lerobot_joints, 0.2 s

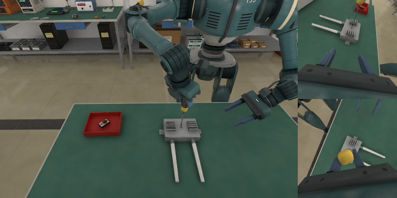R joints 91 30 -94 72 -66 90 80, 503 -132 208, -30 25 -92, 63 77 0, 33. L joints 14 29 -25 110 -114 67 -39, 440 71 103, 26 -74 -62, -94 -33 0, 70. Torso joints 440. Base. Camera 921 -157 591, -70 -19 -69, -25 97 -1
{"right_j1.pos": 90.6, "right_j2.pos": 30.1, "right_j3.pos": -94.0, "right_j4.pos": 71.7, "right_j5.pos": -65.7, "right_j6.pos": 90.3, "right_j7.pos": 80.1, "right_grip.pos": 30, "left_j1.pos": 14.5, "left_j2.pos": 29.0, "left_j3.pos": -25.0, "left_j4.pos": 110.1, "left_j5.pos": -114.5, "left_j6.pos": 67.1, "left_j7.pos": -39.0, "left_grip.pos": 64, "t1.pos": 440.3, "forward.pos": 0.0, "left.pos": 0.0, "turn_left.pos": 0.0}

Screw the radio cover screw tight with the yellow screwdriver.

{"right_j1.pos": 90.7, "right_j2.pos": 21.4, "right_j3.pos": -94.7, "right_j4.pos": 62.2, "right_j5.pos": -69.4, "right_j6.pos": 100.9, "right_j7.pos": 51.5, "right_grip.pos": 0, "left_j1.pos": 14.4, "left_j2.pos": 29.0, "left_j3.pos": -25.0, "left_j4.pos": 110.1, "left_j5.pos": -114.4, "left_j6.pos": 67.1, "left_j7.pos": -39.0, "left_grip.pos": 64, "t1.pos": 440.4, "forward.pos": 0.0, "left.pos": -0.1, "turn_left.pos": 0.0}
